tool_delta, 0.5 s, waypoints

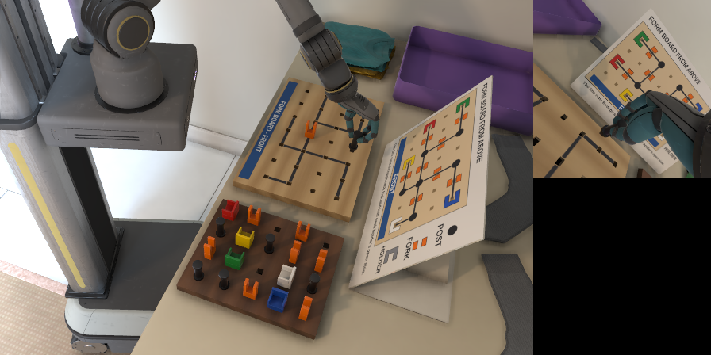R 233 682 720, 0 100 0, 94 0 -33, 6, tips 13 30 104, 18 48 106, 4 49 105. Base. Camera 1573, 4 76 65, 100 -6 0

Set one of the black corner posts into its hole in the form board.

R626497525499501500494t501509497i499493498m500497499 B500500500
